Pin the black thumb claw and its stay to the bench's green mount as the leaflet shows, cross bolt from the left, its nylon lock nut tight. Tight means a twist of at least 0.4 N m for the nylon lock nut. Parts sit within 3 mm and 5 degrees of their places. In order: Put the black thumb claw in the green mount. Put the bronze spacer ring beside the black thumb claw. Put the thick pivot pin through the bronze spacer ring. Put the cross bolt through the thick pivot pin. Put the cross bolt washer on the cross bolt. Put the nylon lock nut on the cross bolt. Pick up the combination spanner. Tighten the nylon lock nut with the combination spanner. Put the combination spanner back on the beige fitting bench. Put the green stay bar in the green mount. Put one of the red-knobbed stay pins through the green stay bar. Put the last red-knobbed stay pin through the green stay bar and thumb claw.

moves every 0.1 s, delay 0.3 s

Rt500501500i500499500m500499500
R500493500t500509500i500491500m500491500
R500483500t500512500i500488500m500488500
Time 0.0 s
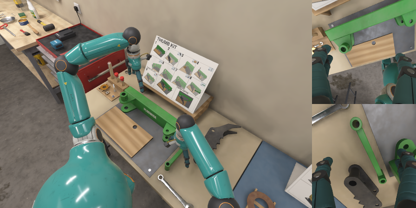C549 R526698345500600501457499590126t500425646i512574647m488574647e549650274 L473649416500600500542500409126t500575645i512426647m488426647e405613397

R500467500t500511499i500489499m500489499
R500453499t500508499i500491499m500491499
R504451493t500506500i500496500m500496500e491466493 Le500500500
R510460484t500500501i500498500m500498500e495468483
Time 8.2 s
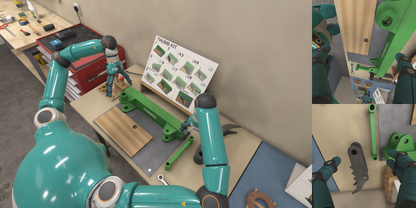C549 R540671348500600501432500573096t500443646i512555647m488555647e538641278 L452664416510595471559518579126t500575645i512426647m488426647e377634441

L508497490509485506500e515483489
L507496492508487504500e512484489
L506496494507489503500e510486490
L504497495506490502500e508488491
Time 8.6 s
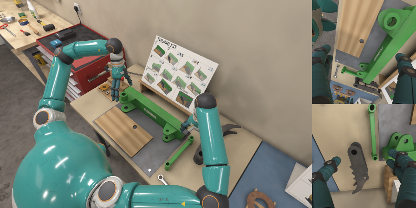C549 R540671348501600501432500573096t500443646i512555647m488555647e538640278 L456663411504599486536512593126t500575645i512426647m488426647e385625436

L503497496505492501500e506490492
L503498497504494501500
L502498498503496501500
hold
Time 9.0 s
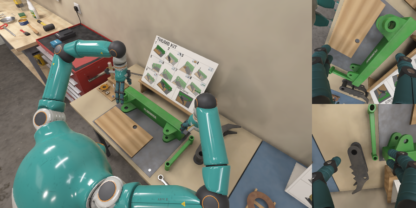C549 R540671348501600501432500573096t500443646i512555647m488555647e538640278 L458661409501600496519503598126t500575645i512426647m488426647e389620432

hold
hold
R511502505
R525505511
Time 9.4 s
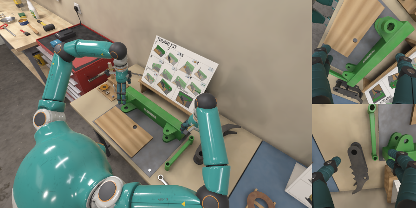C549 R540671348501600501432500573096t500443646i512555647m488555647e538640278 L459660408500600500514500599126t500575645i512426647m488426647e390618431

R541511519
R553517526
R553525531
R546532533e501512540
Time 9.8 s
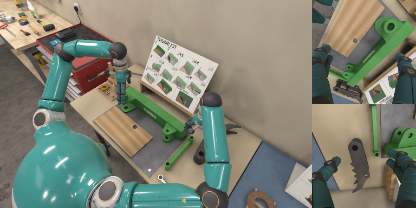C549 R551673352500600501432499573096t500443646i512556647m488555647e539642283 L459660408500600500515500599126t500575645i512426647m488426647e390618431

R532530527e500509533
R519521519
R509511510
R503504503
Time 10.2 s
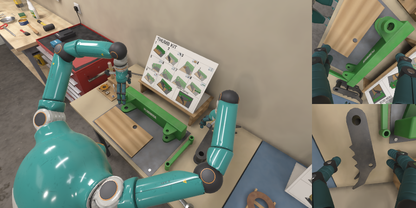C549 R570685365499600500432499573096t500443646i512556647m488555647e540647300 L459661408500600500515500599126t500575645i512426647m488426647e390619431

R501500500500500499500
R500500500
R499502500
R500510500
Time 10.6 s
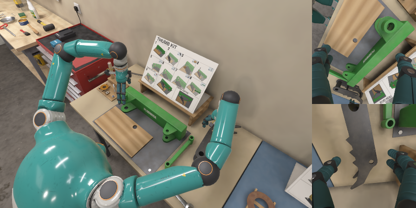C549 R572688368500600501432500573096t500443646i512556647m488555647e540648303 L459660408500600500515500599126t500575645i512426647m488426647e390619431

R501519500500500499500
R501531499
R501538499
R501537499
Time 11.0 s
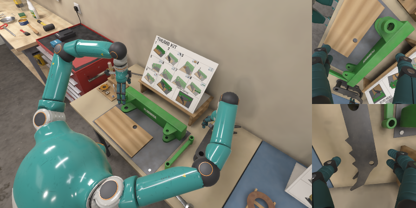C549 R572693368501600500432500573096t500443646i512556647m488555647e541650302 L459660408500600500515500599126t500575645i512426647m488426647e390619431

R500532500
R499522500
R500514500e500501498
R500506500e500500499
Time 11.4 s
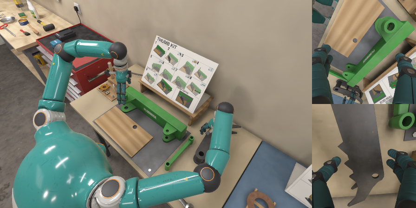C549 R573708368501600500432501573096t500443646i512556647m488555647e542657299 L459660408500600500515500599126t500575645i512426647m488426647e390619431

hold
R500501500499500500500 L500501500
R500500500
Rt500507500i500497500m500497500
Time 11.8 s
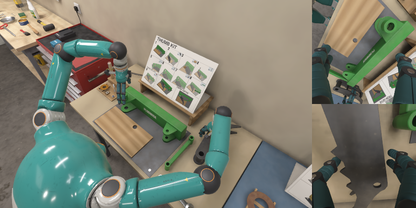C549 R573712368501600500432501573096t500443646i512556647m488555647e542658299 L459661408500600500515500599126t500575645i512426647m488426647e390619431

hold
Ri500496500m500496500
Ri500496500m500496500
hold
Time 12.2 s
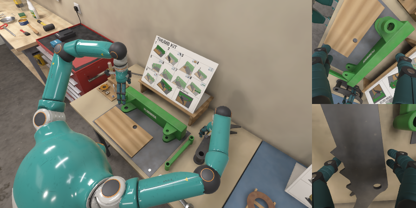C549 R573712368501600500432501573089t500448646i512554647m488554647e542658299 L459660408500600500515500599126t500575645i512426647m488426647e390618431

Ri500496500m500496500
Rt500502500i500496500m500496500
Ri500496500m500496500
Rt500503500i500496500m500496500
Rt500503500i500496500m500496500
Rt500503500i500496500m500496500
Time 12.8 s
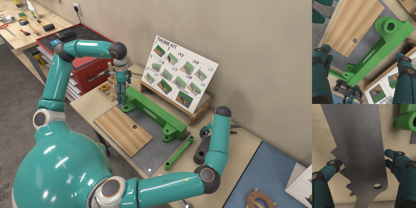C549 R573712368501600500432501573079t500451646i512547647m488547647e542658299 L459660408500600500515500599126t500575645i512426647m488426647e390618431

Rt500503500i500495500m500495500
Rt500503500
Rt500503500i500495500m500495500
Rt500505500i500495500m500495500
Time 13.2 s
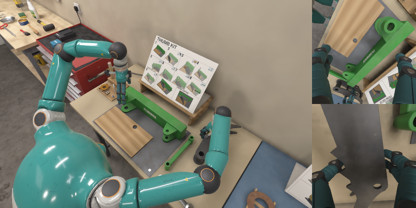C549 R573712368501600500432501573071t500454646i512543647m488543647e542658299 L459660408500600500515500599126t500575645i512426647m488426647e390618431

Rt500505500i500495500m500495500
Rt500505500i500495500m500495500
Rt500505500i500495500m500495500
Rt500501500i500495500m500495500
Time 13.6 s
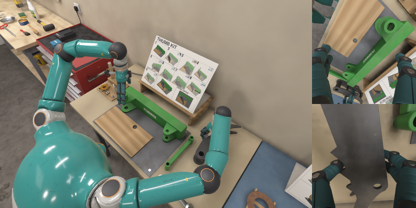C549 R573712368501600500432501573061t500459646i512537647m488537647e542658299 L459660408500600500515500599126t500575645i512426647m488426647e390618431

Rt500499500i500494500m500494500
Ri500494500m500500499
Ri500494500
Ri500494500
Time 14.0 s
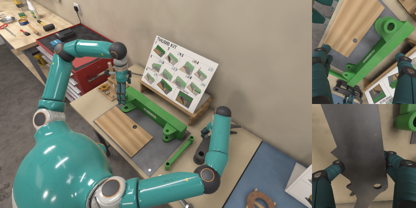C549 R573712368501600500432501573054t500461646i512531647m488533647e542658299 L459660408500600500515500599126t500575645i512426647m488426647e390618431

Ri500494500
Rt500506500i500496499m500496500
Rt500518497i500488496m500488498
Rt500527493i500481493m500480496
Rt500527492i500479493m500480495
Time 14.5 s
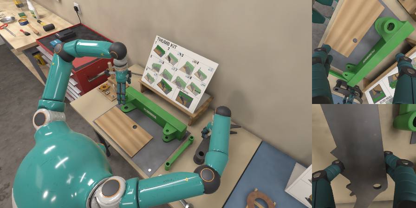C549 R572712368501600500432501573052t500460646i512526647m488533646e542658299 L459660408500600500515500599126t500575645i512426647m488426647e390618431

Rt500526492i500477493m500478495
hold
Ri500479494m500479495
hold
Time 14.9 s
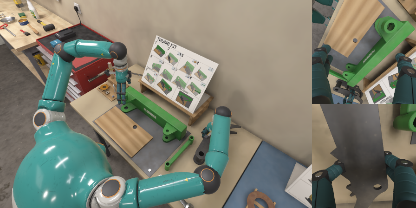C549 R572712368501600500432501573040t500468644i512522645m488528645e542658299 L459660408500600500515500599126t500575645i512426647m488426647e390618431

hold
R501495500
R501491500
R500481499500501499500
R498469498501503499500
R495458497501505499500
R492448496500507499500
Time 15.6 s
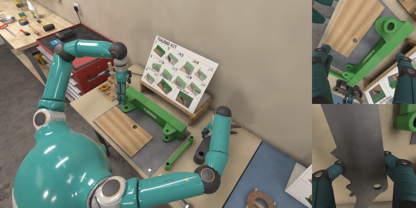C549 R573711367501600499432501573041t500467644i512522645m488528645e542658299 L460661408500600500515500599126t500575645i512426647m488426647e390619431

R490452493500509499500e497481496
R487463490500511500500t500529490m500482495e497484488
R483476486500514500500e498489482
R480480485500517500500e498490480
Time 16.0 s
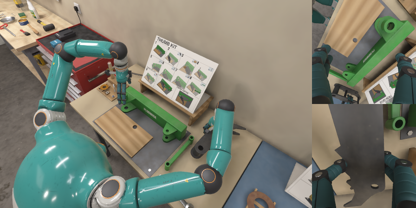C549 R570694365502600500440501580043t500464646i512521645m488526645e541651297 L459660408500600500515500599126t500575645i512426647m488426647e390618431

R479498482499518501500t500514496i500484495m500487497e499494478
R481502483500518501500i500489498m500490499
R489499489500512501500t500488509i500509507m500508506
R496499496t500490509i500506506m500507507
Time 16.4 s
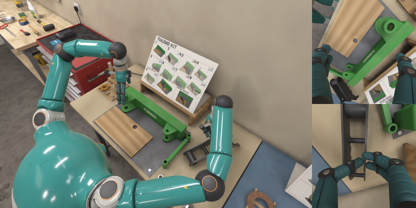C549 R562687358503600500461501592000t500493636i512502640m488507640e541647289 L459660408500600500515500599126t500575645i512426647m488426647e390618431

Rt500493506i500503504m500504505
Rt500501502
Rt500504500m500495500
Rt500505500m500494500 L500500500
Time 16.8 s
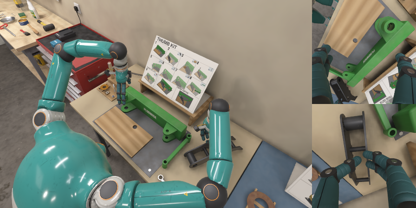C549 R559687356502600500471500596007t500485645i512506646m488511647e541646285 L459661408500600500515500599126t500575645i512426647m488426647e390618431

Rt500498500i500509500m500505500
R501500500t500488500i500518500m500515500
R502501500t500479500i500525500m500524500
R503501499t500475500i500527500m500527500
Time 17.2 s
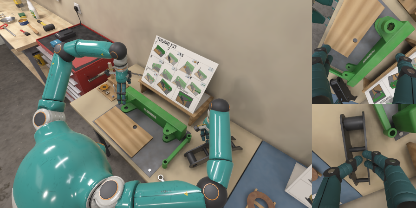C549 R559687356502600500471500596001t500489645i512506646m488507647e541646285 L459661408500600500515500599126t500575645i512426647m488426647e390618431

R504501498500499500500t500474500i500528500m500528500
R505502498t500473500i500528500m500528500
R505502499
R505502499500499500500m500511499
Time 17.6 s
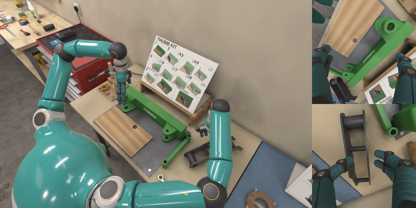C549 R560688355502600500470500595059t500461646i512537647m488537647e541647285 L459661408500600500515500599126t500575645i512426647m488426647e390618431

R505502499
R505502498
R505502498i500501500
R505502498500499500500
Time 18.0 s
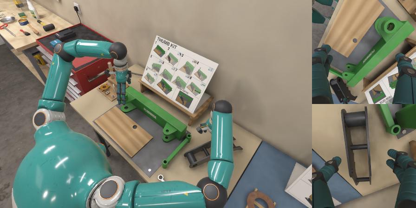C549 R563689355501600500469500595096t500443646i512556647m488556647e541647285 L459661408500600500515500599126t500575645i512426647m488426647e390618431

R505502499
R504503499
R504503499
R504503499500499500500
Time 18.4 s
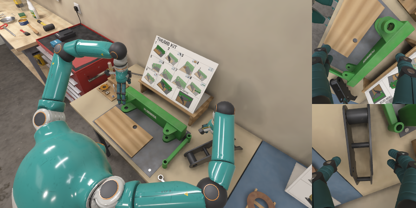C549 R565689354501600500468500595097t500443646i512557647m488557647e541648285 L459661408500600500515500599126t500575645i512426647m488426647e390618431

R504502499
R504502499500499501500
R505502499
R504503499
